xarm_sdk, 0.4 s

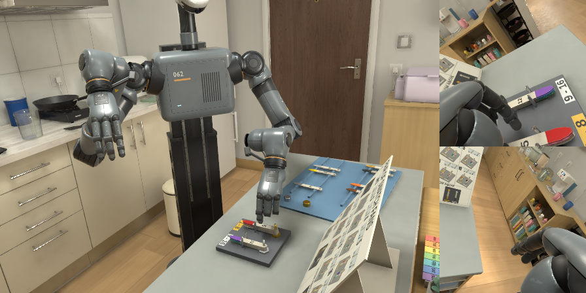R 480 -302 324, 0 1 -100, 100 0 0, 96, tips 17 -13 122, 29 106 123, 6 107 125, -18 107 121. L 550 67 69, -2 -6 -100, -86 52 -1, 14, tips 16 -25 124, 25 -67 125, 6 -43 75, -13 -40 66. Base. Camera 1334 -259 596, -91 24 -34, 28 96 -7
right.set_servo_cartesian([480.2, -301.6, 324.2, -179.8, -0.3, 90.0])
right.set_gripper_position(850)
right.move_thumb(16.9, -12.7, 121.9)
right.move_index(29.1, 106.0, 123.5)
right.move_middle(5.6, 107.0, 124.6)
right.move_ring(-18.0, 106.8, 121.1)
left.set_servo_cartesian([549.9, 67.1, 69.3, -179.4, -3.5, -121.3])
left.set_gripper_position(125)
left.move_thumb(16.3, -24.7, 123.7)
left.move_index(25.4, -67.1, 124.6)
left.move_middle(5.6, -43.5, 74.6)
left.move_ring(-13.1, -40.4, 66.5)
base.move(0.0, 0.0, 0.0)

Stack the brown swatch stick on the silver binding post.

right.set_servo_cartesian([479.9, -301.4, 324.4, -179.9, -0.3, 90.0])
right.move_thumb(16.8, -12.7, 121.9)
left.set_servo_cartesian([509.0, 148.5, 81.1, -179.6, -2.6, -124.0])
left.move_thumb(16.4, -24.9, 123.7)
left.move_middle(5.6, -43.5, 74.7)
base.move(0.0, 0.1, 0.0)
